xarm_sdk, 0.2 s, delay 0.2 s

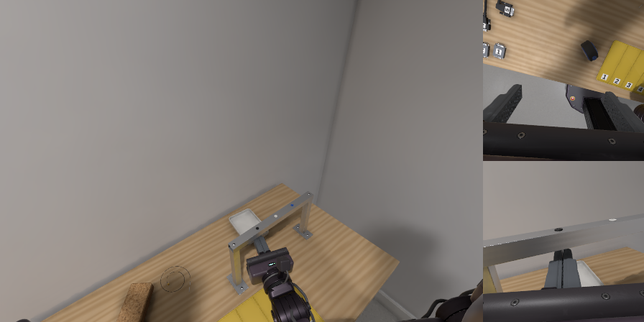R 507 -122 144, 87 -50 4, -50 -87 -1, 0. L 423 321 344, 0 0 -100, 0 -100 0, 110. Base. Camera 245 194 671, 59 -60 -55, -73 -68 -4
right.set_servo_cartesian([507.5, -121.6, 143.5, -6.8, -87.5, 156.9])
right.set_gripper_position(0)
left.set_servo_cartesian([423.2, 321.0, 343.9, 179.9, 0.1, 0.0])
left.set_gripper_position(850)
base.move(0.0, 0.0, 0.0)

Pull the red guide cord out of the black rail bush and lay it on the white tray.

right.set_servo_cartesian([507.2, -122.1, 136.2, 1.4, -88.4, 148.6])
left.set_servo_cartesian([424.5, 320.6, 343.4, 179.9, 0.2, 0.0])
